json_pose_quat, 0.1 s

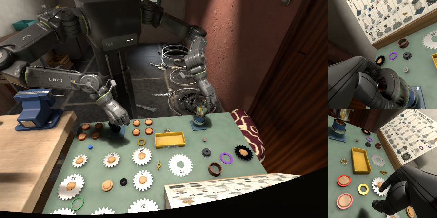R 470 -184 931, -3 12 -99, 97 26 1, 10, tips 13 23 105, 13 55 105, 5 37 62, -9 34 55, -18 33 50. L 603 156 952, 0 0 -100, -100 0 0, 63, tips 12 -1 105, 18 -82 106, 3 -72 105, -11 -75 102, -23 -75 92. Base. Camera 934 -315 1404, -60 45 -66, 60 80 0
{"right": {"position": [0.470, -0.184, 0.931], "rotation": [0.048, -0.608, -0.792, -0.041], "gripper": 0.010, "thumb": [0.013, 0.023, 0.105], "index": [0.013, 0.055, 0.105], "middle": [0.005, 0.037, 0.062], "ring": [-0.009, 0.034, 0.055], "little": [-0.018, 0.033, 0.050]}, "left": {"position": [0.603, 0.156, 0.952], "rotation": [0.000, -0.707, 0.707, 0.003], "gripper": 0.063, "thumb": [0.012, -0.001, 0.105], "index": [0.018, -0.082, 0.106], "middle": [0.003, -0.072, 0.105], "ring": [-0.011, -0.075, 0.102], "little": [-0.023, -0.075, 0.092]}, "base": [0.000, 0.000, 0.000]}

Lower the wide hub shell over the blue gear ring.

{"right": {"gripper": 0.011, "index": [0.013, 0.056, 0.105], "little": [-0.017, 0.033, 0.049]}, "left": {"position": [0.603, 0.155, 0.932], "rotation": [0.001, -0.707, 0.707, 0.002], "gripper": 0.048, "thumb": [0.012, -0.030, 0.104], "index": [0.017, -0.066, 0.108], "middle": [0.004, -0.059, 0.103], "little": [-0.023, -0.075, 0.091]}}
